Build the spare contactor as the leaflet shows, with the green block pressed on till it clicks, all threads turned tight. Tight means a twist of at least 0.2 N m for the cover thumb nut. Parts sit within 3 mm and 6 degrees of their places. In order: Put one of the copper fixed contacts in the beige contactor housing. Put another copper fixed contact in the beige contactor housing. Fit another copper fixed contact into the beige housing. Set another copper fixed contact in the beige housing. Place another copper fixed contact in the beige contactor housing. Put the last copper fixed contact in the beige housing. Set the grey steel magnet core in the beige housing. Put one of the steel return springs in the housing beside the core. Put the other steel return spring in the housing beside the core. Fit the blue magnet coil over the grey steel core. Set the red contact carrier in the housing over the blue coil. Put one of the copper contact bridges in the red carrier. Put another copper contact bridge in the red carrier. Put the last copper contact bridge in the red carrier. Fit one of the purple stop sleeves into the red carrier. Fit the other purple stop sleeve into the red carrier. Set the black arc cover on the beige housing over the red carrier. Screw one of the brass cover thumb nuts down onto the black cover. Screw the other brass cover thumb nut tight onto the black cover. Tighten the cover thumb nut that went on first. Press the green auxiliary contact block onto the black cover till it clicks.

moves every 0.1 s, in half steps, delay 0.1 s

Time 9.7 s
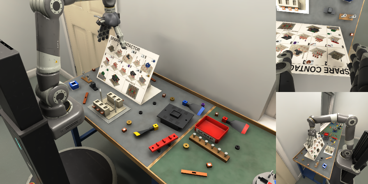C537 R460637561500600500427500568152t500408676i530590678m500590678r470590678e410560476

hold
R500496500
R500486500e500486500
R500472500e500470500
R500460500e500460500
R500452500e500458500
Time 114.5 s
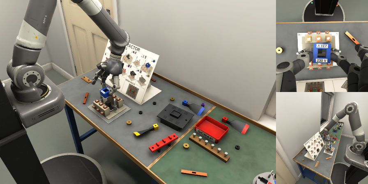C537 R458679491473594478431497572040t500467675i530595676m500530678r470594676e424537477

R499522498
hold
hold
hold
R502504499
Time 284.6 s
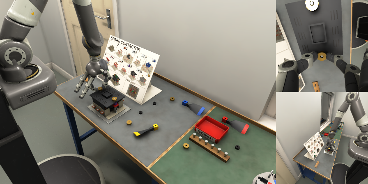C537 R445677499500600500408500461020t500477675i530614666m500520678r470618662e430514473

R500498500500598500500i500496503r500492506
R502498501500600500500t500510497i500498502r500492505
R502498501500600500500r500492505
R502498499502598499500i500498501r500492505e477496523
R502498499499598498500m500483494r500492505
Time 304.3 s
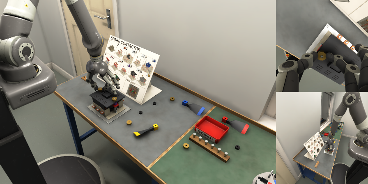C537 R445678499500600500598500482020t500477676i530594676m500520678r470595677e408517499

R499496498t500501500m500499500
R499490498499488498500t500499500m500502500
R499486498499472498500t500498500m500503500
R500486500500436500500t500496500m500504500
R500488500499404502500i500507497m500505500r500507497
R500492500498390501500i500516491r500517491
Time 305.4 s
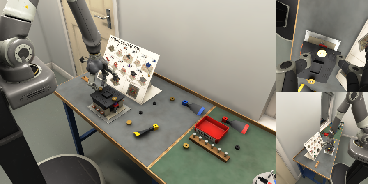C537 R445674499501600500530500596032t500472676i530618662m500526678r470619661e416512485

R500500500498390501500
R500500500498390501500
R500500500500390500500r500504497
R499500498501390502500i500501500r500503497
R499500498501390502500r500503497e517500481
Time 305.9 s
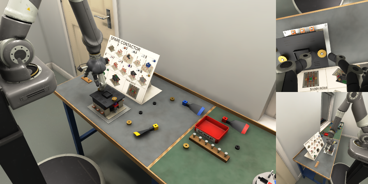C537 R445675499501600500438500578032t500472676i530624657m500526678r470622660e421511479

R500500500500390500500
R499504502499388498500
R500510500500392500500
R499516498500410500500
R500516500500434500500
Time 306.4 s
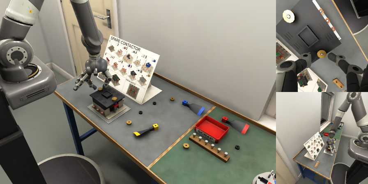C537 R445676499500600500402500483032t500472676i530625657m500526678r470624657e427512475

R500510500500464500500
hold
R500500500500500500500
hold
Rt500505500m500496500
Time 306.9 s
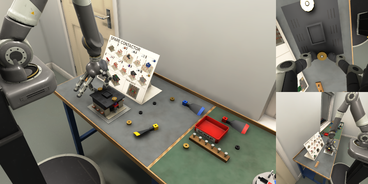C537 R445678499500600500412500452032t500472676i530625657m500526678r470624657e430514474

R502502499t500506500m500495500
Rt500506500m500495500
R500502500t500506500m500495500
R499502498500502500500t500506498i500499501m500491497r500499501
R499502498500504500500t500517492i500496503m500473488r500494505
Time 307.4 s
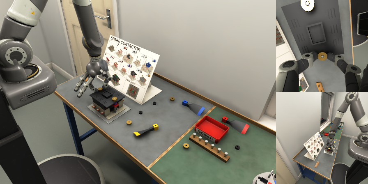C537 R445678499500600500412500453022t500477677i530625657m500522679r470624657e430514475

Rt500528486i500493506m500458477r500493506
R500500500500502500500t500530485i500493506m500455474r500492506
R500500500500508500500t500530485i500492506r500492506
R499500498500536500500i500492506r500492506
R499500498500564500500i500492506r500492505
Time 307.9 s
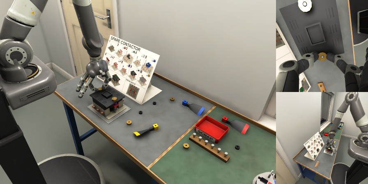C537 R445678499500600500409501459018t500479675i530615665m500521677r470614665e430514475

R500500500500578500500i500492505r500492505
R500498500500584500500i500492505r500492505
R498498501500586500500r500492505
R500500500500584500500i500494503r500492505
R500500500500584500500
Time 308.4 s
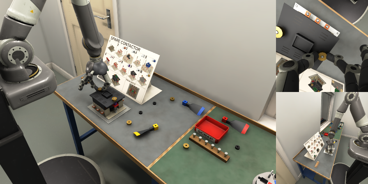C537 R445678499500600500410500543018t500479675i530604672m500521677r470601674e426514480

R500498500500584500500i500495502
R500498500500584500500i500495502r500499500
R501500502500584500500
R501498502500584500500i500496502
R501498502500584500500r500498501e483500519
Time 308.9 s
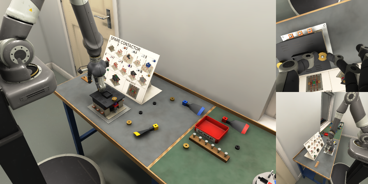C537 R445678499500600500470500595018t500479675i530596675m500521677r470598675e422514484

R501498502500584500500
R501498502500584500500
R502498501502584499500
R502498501502582499500e479502521
R502498501500568500500
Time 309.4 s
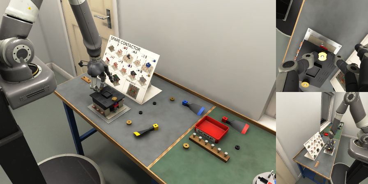C537 R445678499500600500541500591019t500479675i530595676m500521677r470596676e419515487

R502498501500548500500
R502498501500526500500
hold
hold
R502498501500522500500
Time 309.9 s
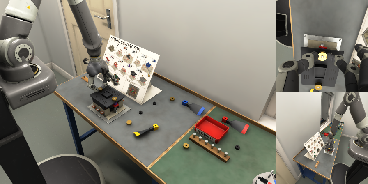C537 R445678499500600500566500575019t500479675i530595676m500521677r470596676e415515491

R502498501500542500500
R502498501499546498500
R504498499499544498500
R507500496500528500500
R506498492
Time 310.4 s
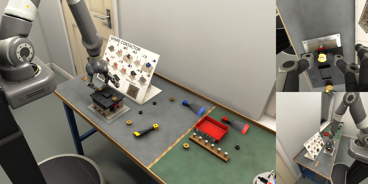C537 R444678500500600500587500549017t500479675i530595676m500520677r470596676e412516494

hold
R506500492499500498500
hold
hold
Rt500522490m500465483
Rt500508498m500487496
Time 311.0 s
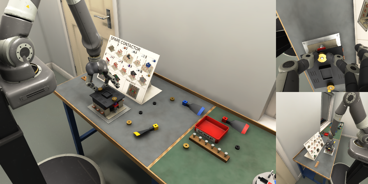C537 R444678500500600500588500547018t500479675i530595676m500520677r470596676e412516494

Rt500499500m500501500
Rt500498500m500502500
R504502493t500498499m500503499
R503498495t500497499m500503499
R503476495t500496500i500515492m500504500r500514492
R508450491t500496501i500517491r500517490
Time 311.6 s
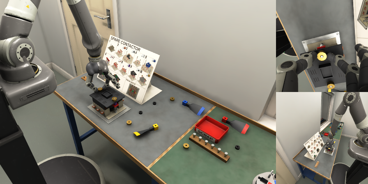C537 R445678499500600500589500546027t500474675i530595676m500524677r470596676e411514493

R531438470i500520487m500502501r500516490
R559442446i500515489r500516489
R579470426i500513490r500513490
R580504417
R565536429i500505496r500503497
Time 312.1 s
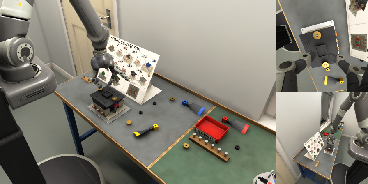C537 R459665486500600500588499547033t500471676i530622660m500527678r470621660e414510483

R542556451
R520556476r500503497
R506542492
R500522500
Rr500503497
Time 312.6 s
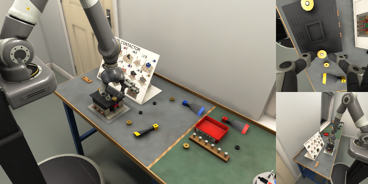C537 R467677477500600500588500547033t500471676i530625657m500527678r470619662e429517482

R498500501500502500500r500503497
Rr500503497
Rr500503497
Rt500505500m500496500r500508493
R499500502t500506500m500490500
